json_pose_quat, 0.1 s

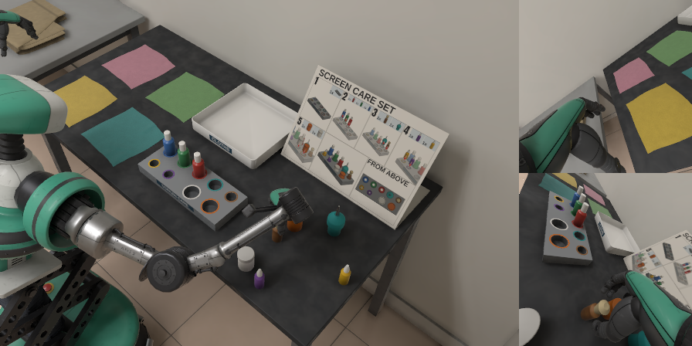R 441 -626 79, 0 -1 -100, 74 67 0, 49, tips 14 14 124, 24 79 125, 7 79 125, -10 40 66, -21 39 60. L 469 382 215, 0 0 -100, -100 0 0, 96, tips 15 12 123, 21 -106 124, 4 -106 125, -13 -107 122, -28 -104 102. Base. Camera -216 -1005 1124, 55 37 -75, 56 -83 1
{"right": {"position": [0.441, -0.626, 0.079], "rotation": [0.001, 0.404, 0.915, -0.002], "gripper": 0.049, "thumb": [0.014, 0.014, 0.124], "index": [0.024, 0.079, 0.125], "middle": [0.007, 0.079, 0.125], "ring": [-0.010, 0.040, 0.066], "little": [-0.021, 0.039, 0.060]}, "left": {"position": [0.469, 0.382, 0.215], "rotation": [0.001, -0.707, 0.707, -0.001], "gripper": 0.096, "thumb": [0.015, 0.012, 0.123], "index": [0.021, -0.106, 0.124], "middle": [0.004, -0.106, 0.125], "ring": [-0.013, -0.107, 0.122], "little": [-0.028, -0.104, 0.102]}, "base": [0.000, 0.000, 0.000]}

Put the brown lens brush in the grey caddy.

{"right": {"position": [0.441, -0.627, 0.078], "rotation": [0.000, 0.404, 0.915, -0.003], "thumb": [0.015, 0.015, 0.124], "index": [0.023, 0.079, 0.125]}}
